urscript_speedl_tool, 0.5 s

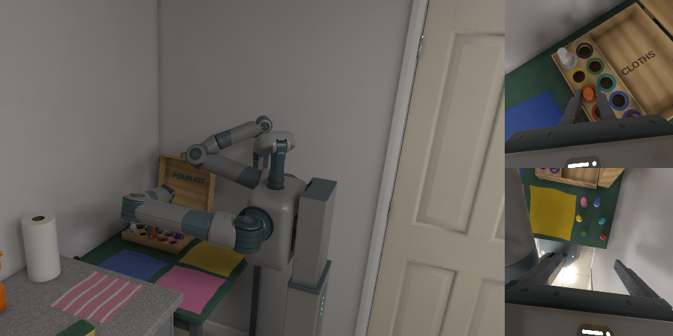R 83 729 1932, 0 100 0, 35 0 94, 128. L -416 1007 1838, -29 91 30, 72 1 69, 31. Base. Camera 1073, 2 34 94, 100 -6 0

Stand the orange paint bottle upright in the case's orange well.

speedl(in_tool([0.000, 0.000, 0.000, 0.00, 0.00, 0.00]), a=5) # right
rq_move(0) # right
speedl(in_tool([-0.004, 0.000, 0.007, 0.00, 0.00, 0.00]), a=5) # left
rq_move(200) # left
set_base([0.000, 0.000, 0.000])
